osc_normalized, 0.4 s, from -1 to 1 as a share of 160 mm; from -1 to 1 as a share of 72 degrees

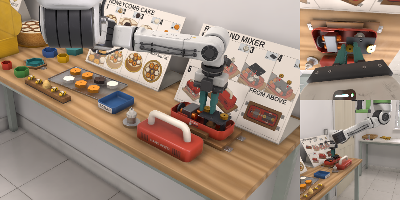R 817 -43 88, 0 0 -100, 23 -97 0, 23. Base. Camera -162 -635 722, 67 57 -48, 66 -75 3

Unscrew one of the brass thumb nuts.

[0.000, 0.000, 0.000, 0.000, 0.000, 0.651, 1.00, 0.000, 0.000, 0.000]
